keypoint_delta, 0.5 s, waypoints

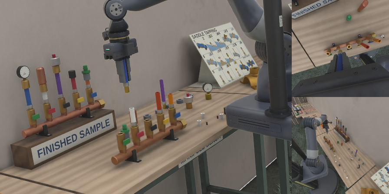R -107 304 1522, 0 100 1, 65 -1 76, 15. Base. Camera 562, -3 24 97, 99 13 0

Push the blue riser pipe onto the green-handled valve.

R471560412510499510491500487 B500500500
